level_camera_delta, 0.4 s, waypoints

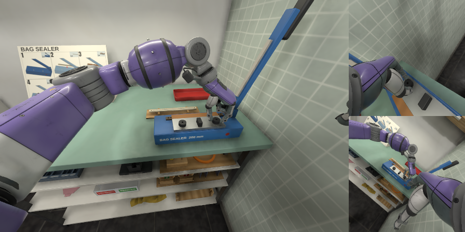R 217 77 47, 0 100 0, -26 0 97, 96, tips 15 -12 123, 21 106 124, 4 106 125, -13 107 122. L 148 255 316, -1 100 0, -95 -1 30, 10, tips 14 -29 124, 15 -64 125, 6 -44 66, -10 -41 58. Base. Head 22 37. Camera 338, 0 61 80, 100 0 0

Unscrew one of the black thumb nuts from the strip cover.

R500500500500500500500t500500500 L500500499500405499490t502486496i502513496m500499497r500499498 B500500500
